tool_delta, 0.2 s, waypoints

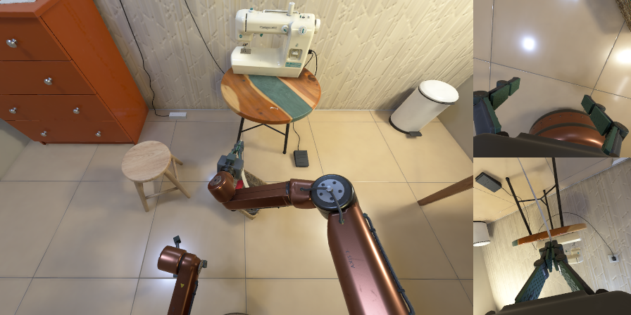R 16 698 516, 26 29 92, -96 0 28, 1. L -220 995 58, 0 100 0, 100 0 0, 138. Camera 1276, 0 84 54, 100 0 0

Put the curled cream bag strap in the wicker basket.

R546547527499506500499 L500500500500500500500
